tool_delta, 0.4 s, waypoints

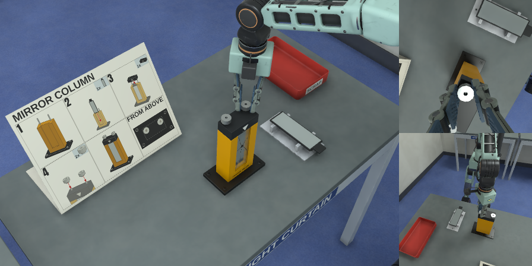R 116 887 876, -1 100 2, 99 1 -17, 24. Base. Camera 1128, 0 75 66, 100 0 0

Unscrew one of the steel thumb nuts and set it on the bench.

R496503501500499402476 B500500500
